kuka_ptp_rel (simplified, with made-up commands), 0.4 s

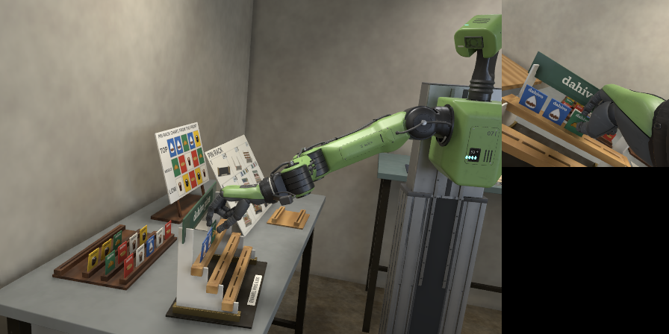R joints 9 64 87 -92 86, 419 -694 161, 4 -44 -90, -7 -90 44, 0, tips 20 40 124, 21 68 125, 5 34 76, -9 33 67. Torso joints 666. Base. Camera 1412 -535 552, -97 -9 -23, -11 99 7

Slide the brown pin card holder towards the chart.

PTP_REL {A1 1.00, A2 0.60, A3 0.64, A4 -1.20, A5 -1.26}
